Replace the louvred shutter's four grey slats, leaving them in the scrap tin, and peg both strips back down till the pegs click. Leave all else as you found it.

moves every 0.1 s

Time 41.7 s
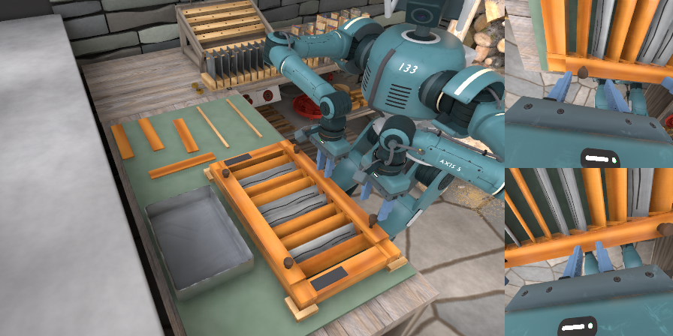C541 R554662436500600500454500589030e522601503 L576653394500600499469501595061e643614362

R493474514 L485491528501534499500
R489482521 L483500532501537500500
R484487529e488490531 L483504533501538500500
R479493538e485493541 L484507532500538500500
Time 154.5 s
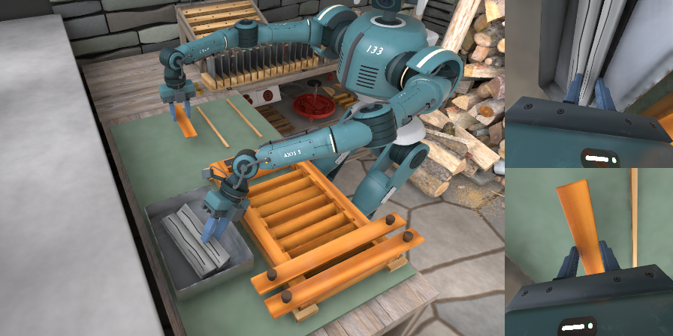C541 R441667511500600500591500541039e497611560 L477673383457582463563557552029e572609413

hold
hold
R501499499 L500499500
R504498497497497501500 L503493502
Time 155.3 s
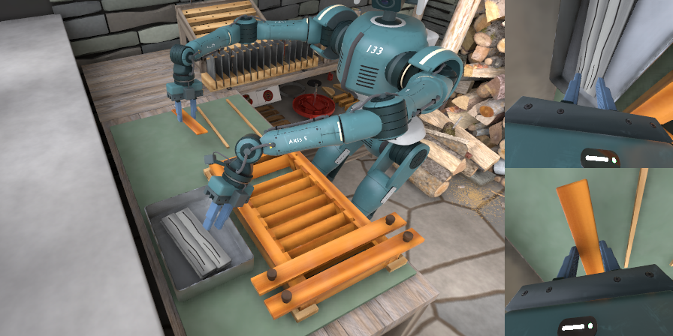C541 R447665505495598483582514556039e497611571 L479661386457582463563557553026e575601410

R522491482483483505500 L503464508502497500500e505480500
R523491482483483505500 L508470521508490499500e501479503
R523492482483482505500 L514477537514483497500e501481505
R523491482483482506500 L518482547517478496500
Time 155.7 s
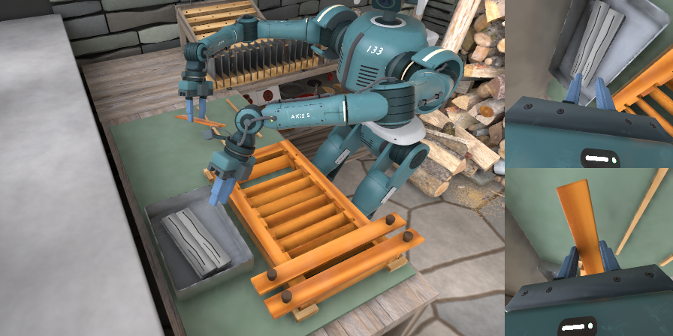C541 R457662497496591458564535569039e498614583 L483649396465588468554547570026e577593411

R524491482483482506500 L520484552518476496500
R524490483483483505500 L520484554519475496500
R524491483483483505500 L520484554519475496500
R524491483483482505500 L520484555519475496500e500486506
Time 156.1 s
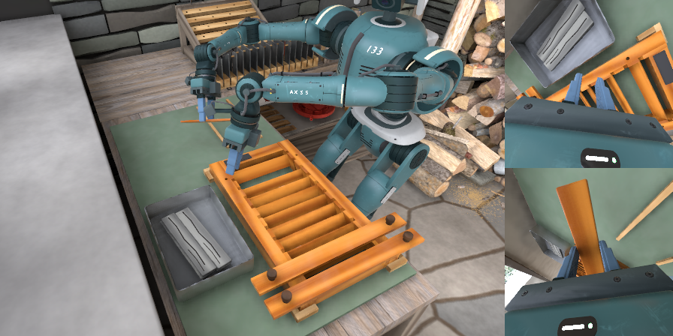C541 R467658490502577437542557571039e500619590 L492643419478596482526523594026e577587413

R525490482483482506500 L519484555520475496500e501487505
R525489483483483506500 L519483555520475496500e502490503
R526490484483483505500 L519483555520475496500e503492501
R526490484484482505500 L518483555519476496500e504492501
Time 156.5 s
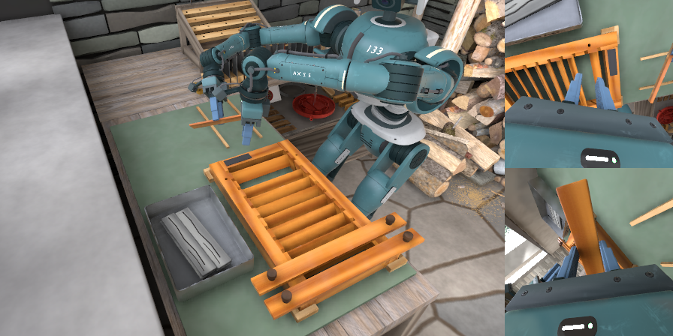C541 R478653483515561422519576563039e502625593 L500636441486599503491495600026e578582414

R526490484484482506500 L517483555519476496500e504493500
R526490484483482506500 L516485554518477496500e504494500
R526490485483482506500 L515487551516479497500e504494500
R526490486483483505500 L512496544512485498500e501496502
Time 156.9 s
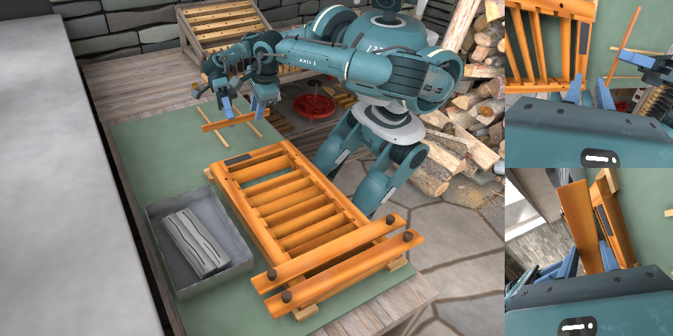C541 R489649476531543415498589545039e503633590 L507630463486596523461474588026e580579415

R525490487484484505500 L508503537508491498500
R521493490487486504500 L505507528504496499500
R514495493491490503500 L502507520
R507497496495495502500 L501505510501499500500
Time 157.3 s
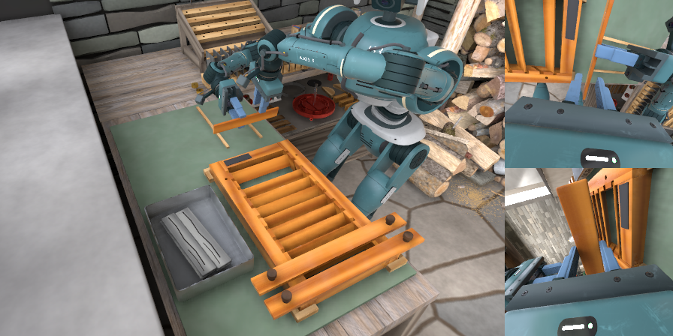C541 R497646472544531416487595528039e504640586 L508633474486595527456470585026e578579416

hold
L500500500500500500500
hold
Re499495502
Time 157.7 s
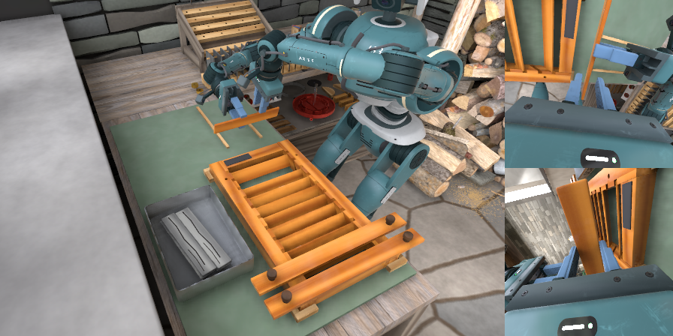C541 R497646472544531416486595527039e504640585 L508633474486595527455470584026e578579417

Re496488503
R500500500e495482506
Re494480504
Re495480504
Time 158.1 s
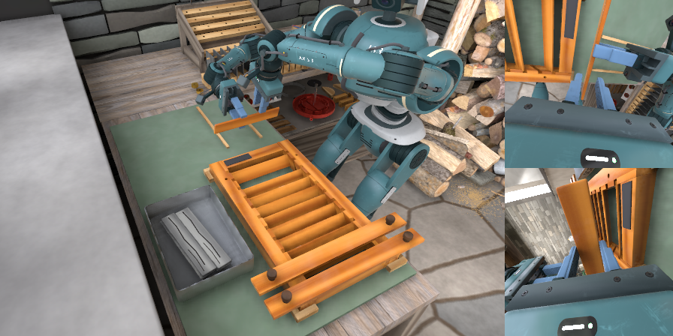C541 R497646472544531416486595527039e502634587 L508633474486595527455470584026e578579417

R500499500e495481502
Re496483502
hold
hold
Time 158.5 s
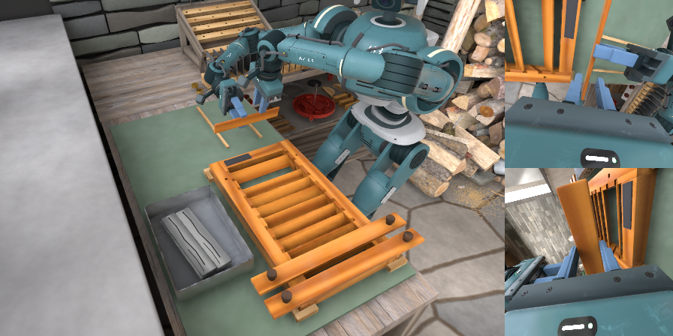C541 R497646472544531416486595527039e501627588 L508633474486595527455470584026e578579417

hold
L499505502
L499511503
L498516505499501500500
L498517506498501500500
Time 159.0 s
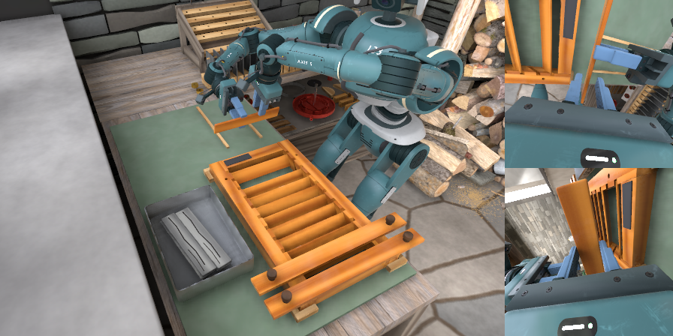C541 R497646472544531416486595527039e501627588 L508637476486595526456470585026e576580417

L498516506
L499513504499500499474
L500507502
hold
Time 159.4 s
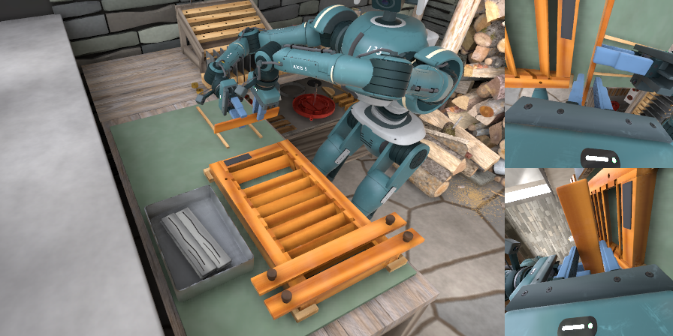C541 R497646472544531416486595527039e501627588 L507642477487596525456472585014e574582419

L500500500
hold
hold
R500500500500500500521
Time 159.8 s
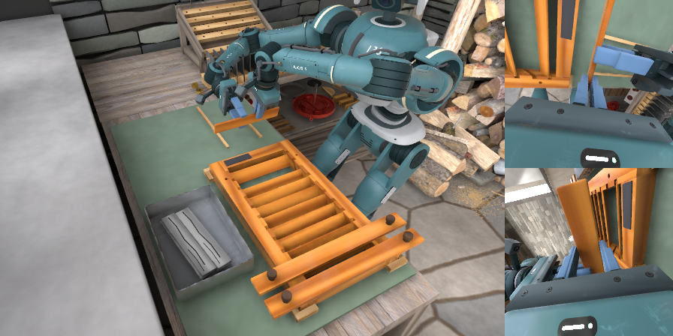C541 R497646472544531416486595527039e501627588 L507642477487596525456472585006e574582418

hold
hold
hold
R499500501 L500500500499500500500
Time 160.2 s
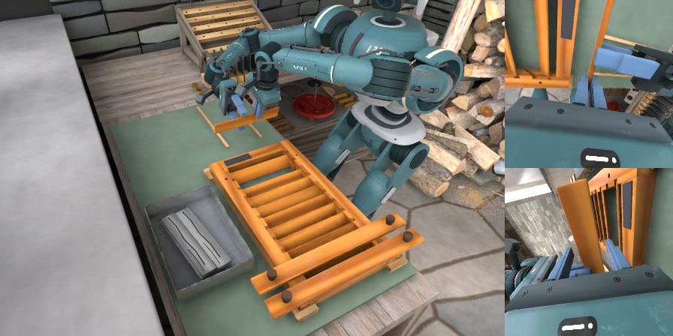C541 R497646472544531416486595527060e501627588 L507642477487596525456472585006e574582419

R496498507 L500502498496500499500
R492496514501500501460e503501509 L501505494491500497500e494492512
R486495521504500506460 L502510490485501494500e489488521
R480496525508501511460 L503513487479501492500
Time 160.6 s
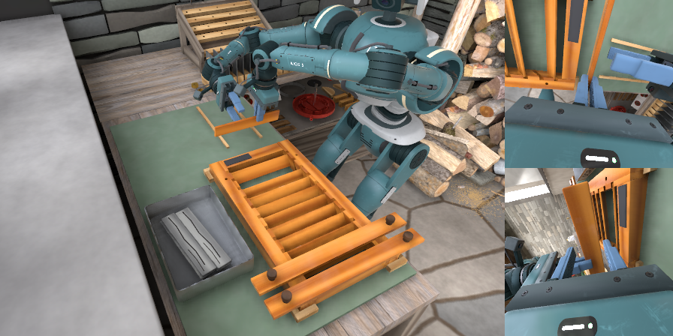C541 R494645477543534417483594530047e502627591 L508644475491599513455485588006e571579423

R476498525512502518460 L503514485476500491500
R475502522516502523462 L503514484474500491500
R475502520517502526500 L503514484474501490500
R474502520518502526500 L504514484474501490500
